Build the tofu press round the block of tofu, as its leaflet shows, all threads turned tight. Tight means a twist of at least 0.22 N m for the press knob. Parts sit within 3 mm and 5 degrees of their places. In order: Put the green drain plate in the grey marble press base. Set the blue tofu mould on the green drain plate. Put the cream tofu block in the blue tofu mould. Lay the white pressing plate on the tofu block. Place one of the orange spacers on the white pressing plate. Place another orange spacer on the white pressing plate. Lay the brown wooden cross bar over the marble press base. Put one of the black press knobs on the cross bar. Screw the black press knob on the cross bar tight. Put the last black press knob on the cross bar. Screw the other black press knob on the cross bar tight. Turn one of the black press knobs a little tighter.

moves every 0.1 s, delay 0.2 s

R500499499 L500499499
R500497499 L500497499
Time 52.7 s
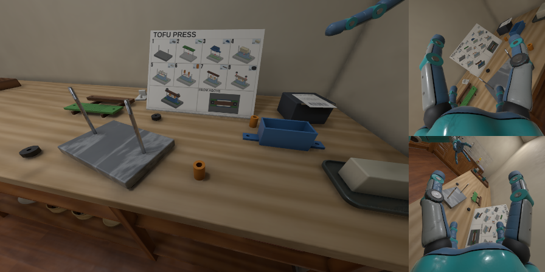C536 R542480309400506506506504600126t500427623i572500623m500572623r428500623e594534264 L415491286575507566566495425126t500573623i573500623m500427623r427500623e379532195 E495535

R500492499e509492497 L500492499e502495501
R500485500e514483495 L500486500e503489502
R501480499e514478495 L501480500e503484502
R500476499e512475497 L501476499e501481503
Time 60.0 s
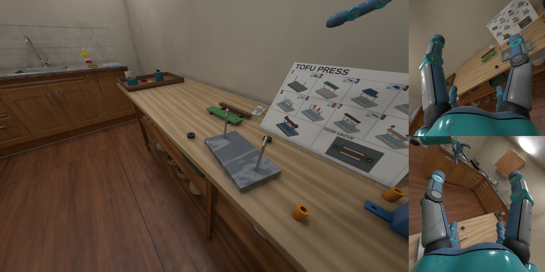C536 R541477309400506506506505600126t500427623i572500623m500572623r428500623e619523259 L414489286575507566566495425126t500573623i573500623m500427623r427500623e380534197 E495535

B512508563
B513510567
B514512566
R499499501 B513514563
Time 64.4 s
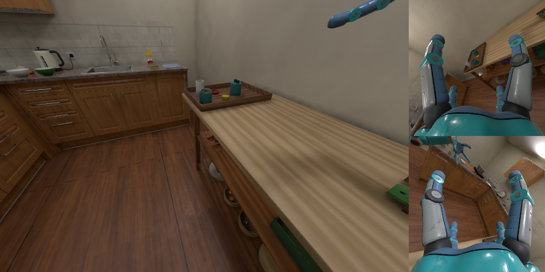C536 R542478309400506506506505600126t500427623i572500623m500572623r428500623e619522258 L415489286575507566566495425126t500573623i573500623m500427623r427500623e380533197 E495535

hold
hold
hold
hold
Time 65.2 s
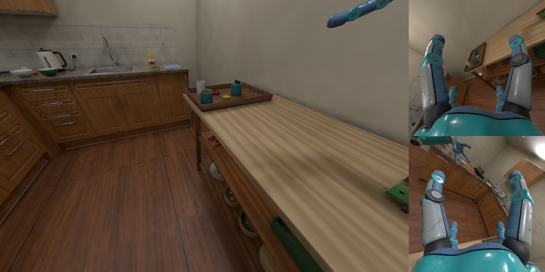C536 R542477309400506506506505600126t500427623i572500623m500572623r428500623e619522259 L415489286575507566566495425126t500573623i573500623m500427623r427500623e380534197 E495535

E476495
E445488
E411481
E383475
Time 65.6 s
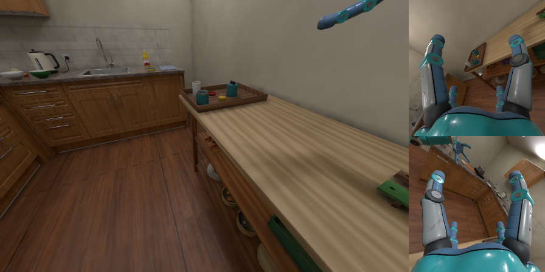C535 R534478313400506497497504600126t500427623i572500623m500572623r428500623e615523270 L410489278569507572573495431126t500573623i573500623m500427623r427500623e383534187 E490534

E367472
E366472
E379474
E406480
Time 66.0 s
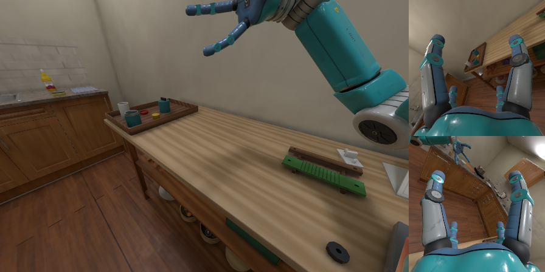C528 R485481318416506446446505584126t500427623i572500623m500572623r428500623e577526322 L396492224522507597597495478126t500573623i573500623m500427623r427500623e420537132 E459528

E442487
hold
hold
hold
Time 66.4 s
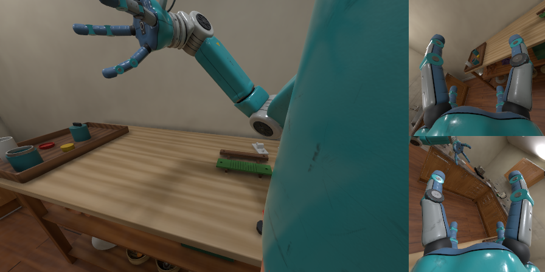C524 R456482308438506422422505563126t500427623i572500623m500572623r428500623e542527342 L402494191490507599599495511126t500573623i573500623m500427623r427500623e454538111 E441523

hold
hold
hold
R509508506502500498500t500503500i497500500m500497500r503500500
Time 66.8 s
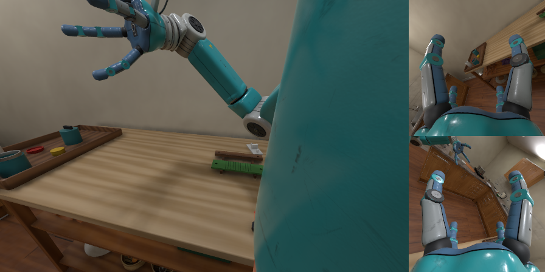C524 R455482308439506421421505562126t500427623i572500623m500572623r428500623e541527342 L402494190489507599599495512126t500573623i573500623m500427623r427500623e455539111 E440523

R518518513504500495500t500512500i489500500m500489500r511500500
R525526517506500492500t500508502i493500503m500493503r507500503
R528530520508500491500t500517503i473500503m500473503r527500503
R529531521510501489500t500500499i498500499m500498499r502500499
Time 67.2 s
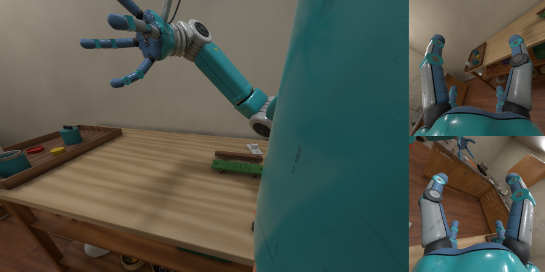C524 R462490313439515422422507562115t500436624i565500624m500565624r435500624e549527342 L402494190489507599599495512126t500573623i573500623m500427623r427500623e455539111 E440523

R530532521511501488500i504500497m500504497r496500497
R530532522511501487500t500495498i508500497m500508497r492500497
R529532522511501487500t500505501i493500500m500493500r507500500
R529531521512501486500t500524500i465500497m500465497r535500497
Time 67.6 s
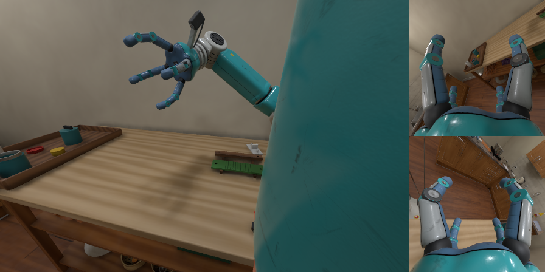C524 R474505322442537427424510565110t500438624i561500624m500561624r439500624e563523343 L402494190489507599599495512126t500573623i573500623m500427623r427500623e455539111 E440523

R529531521513501486500t500500499i502500499m500502499r498500499
R529532521513502486500
R529532521514503485500
R529532521514503485500
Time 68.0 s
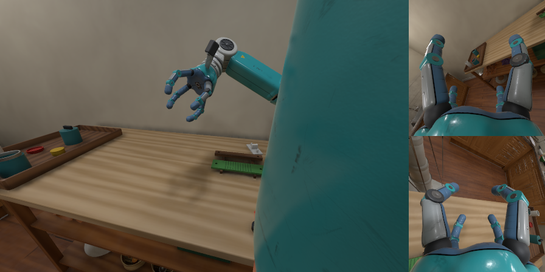C524 R487520332451561438428513568095t500444624i552500624m500552624r448500624e575517342 L402494190489507599599495512126t500573623i573500623m500427623r427500623e455539111 E440523

R529532520514502485500
R528531520514503486500
R529532521514503486500
R529532521514503487500
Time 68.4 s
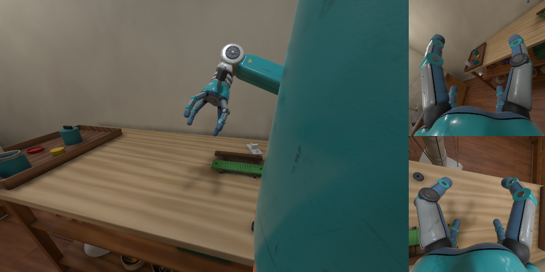C524 R500536342465582455434512574107t500439623i560500623m500560623r440500623e584511341 L402494190489507599599495512126t500573623i573500623m500427623r427500623e455539111 E440523

R529532521514503487500
R528532520513503488500
R528533521513503488500
R529533521512504489500
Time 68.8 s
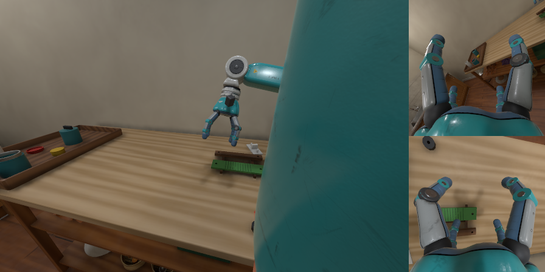C524 R513551352480595474439508579108t500439623i561500623m500561623r439500623e590508338 L402494190489507599599495512126t500573623i573500623m500427623r427500623e455539111 E440523

R529532521512503490500
R528531520511503491500
R526530519509502492500
R520523515507502495500
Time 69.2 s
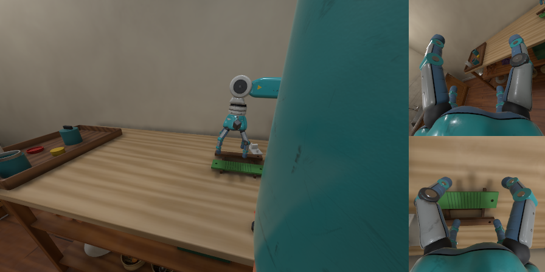C524 R527567363495600494445502583108t500439623i561500623m500561623r439500623e594506336 L402494190489507599599495512126t500573623i573500623m500427623r427500623e455539111 E440523

R514516510505501497500e503505495
R508508505e501505496
R503502501501500499500
hold
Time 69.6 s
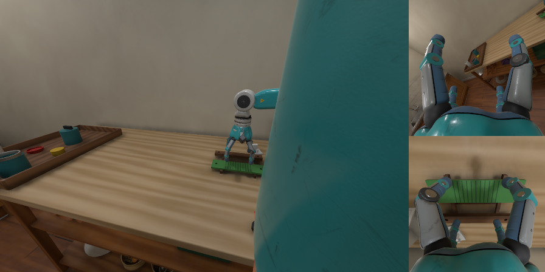C524 R533574367500600500445500584108t500439623i561500623m500561623r439500623e596508334 L402494190489507599599495512126t500573623i573500623m500427623r427500623e455539111 E440523

hold
hold
R500498500
R500497500
R500497500
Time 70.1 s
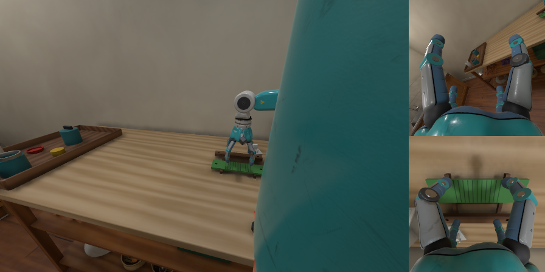C524 R533574367500600500446500584108t500439623i561500623m500561623r439500623e596508334 L402494190489507599599495512126t500573623i573500623m500427623r427500623e455539111 E440523

R500498500
hold
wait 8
R500508497
R499517495499500501500
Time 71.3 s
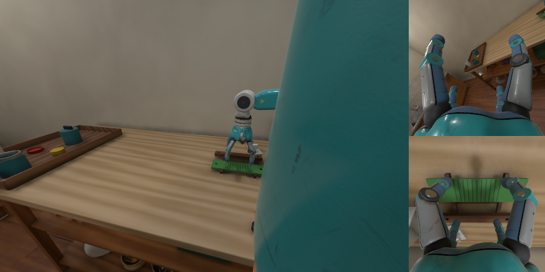C524 R533574367500600500446500584108t500439623i561500623m500561623r439500623e596508334 L402494190489507599599495512126t500573623i573500623m500427623r427500623e455539111 E440523

R499520496
R499520498500500500500
R500519499
R500515500
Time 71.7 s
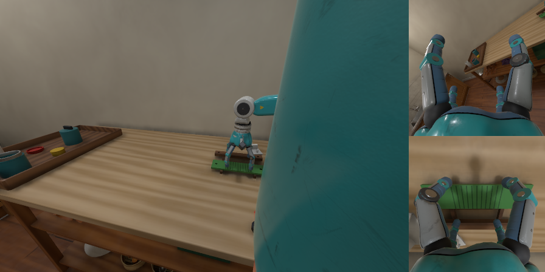C524 R532581365499600499446500584108t500439623i561500623m500561623r439500623e594512333 L402494190489507599599495512126t500573623i573500623m500427623r427500623e455539111 E440523

R500508500
hold
hold
hold
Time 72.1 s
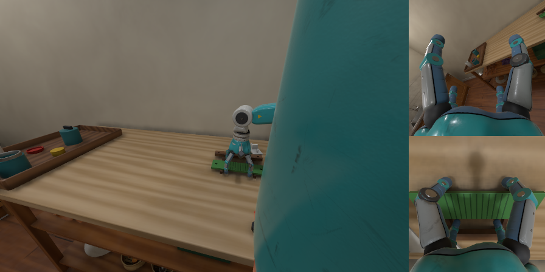C524 R532587365500600499446500584108t500439623i561500623m500561623r439500623e593514332 L402494190489507599599495512126t500573623i573500623m500427623r427500623e455539111 E440523

Rt500506500i495500500m500495500r505500500
hold
Ri495500500m500495500r505500500
Rt500502500i495500500m500495500r505500500
Ri495500500m500495500r505500500
Rt500502500i495500500m500495500r505500500
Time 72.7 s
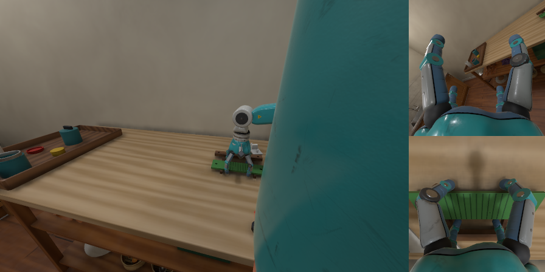C524 R532587365500600499446500584095t500445623i554500623m500554623r446500623e593514332 L402494190489507599599495512126t500573623i573500623m500427623r427500623e455539111 E440523

Rt500503500i495500500m500495500r505500500
Rt500504500i495500500m500495500r505500500
Rt500504500i495500500m500495500r505500500
Rt500504500i499500500m500499500r505500500
Rr501500500
Rt500504500i491500500m500491500r508500500
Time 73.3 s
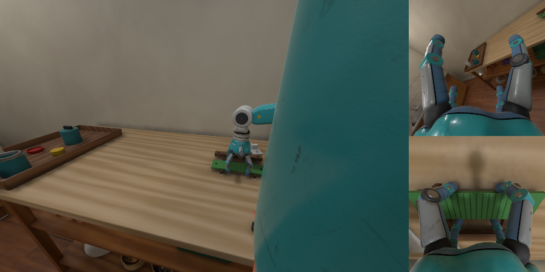C524 R532587365500600499446500584085t500450623i550500623m500549623r452500623e593514332 L402494190489507599599495512126t500573623i573500623m500427623r427500623e455539111 E440523

Rt500514499i475500496m500475496r523500496
Rt500524496i462500490m500463490r537500490
Rt500527495i460500488m500461488r538500488
hold
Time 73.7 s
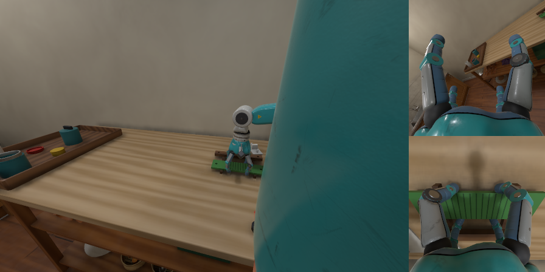C524 R532587365500600499446500584079t500453623i547500623m500545623r455500623e593514332 L402494190489507599599495512126t500573623i573500623m500427623r427500623e455539111 E440523

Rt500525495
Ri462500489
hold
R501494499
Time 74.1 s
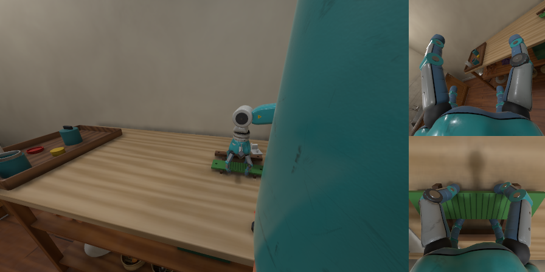C524 R532587365500600499446500584079t500453623i546500623m500545623r455500623e593514332 L402494190489507599599495512126t500573623i573500623m500427623r427500623e455539111 E440523

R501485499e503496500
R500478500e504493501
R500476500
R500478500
